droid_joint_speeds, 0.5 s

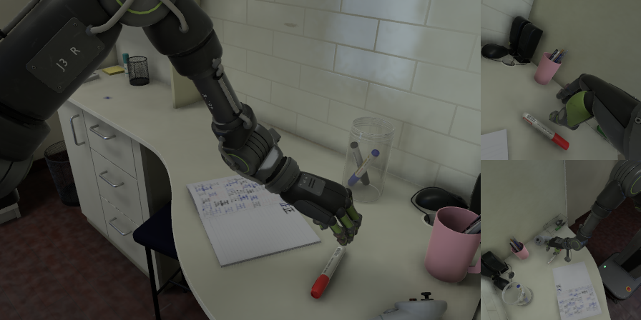R joints 138 11 -10 111 66 37 -15, 513 -360 108, 29 -14 -95, 32 -92 23, 29, tips 16 27 113, 24 73 114, 6 73 114, -11 74 111, -28 73 99. Torso joints 728. Camera -4 -639 562, 61 61 -50, 71 -71 0

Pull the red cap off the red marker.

[-0.28, 0.20, 0.12, -0.52, 0.97, -0.11, -1.29, 0.64, 0.000, 0.000, 0.000, 0.000, 0.000, 0.000, 0.000, 0.000, 0.000, 0.000, 0.000, 0.000, 0.000, 0.000, 0.000, 0.000]
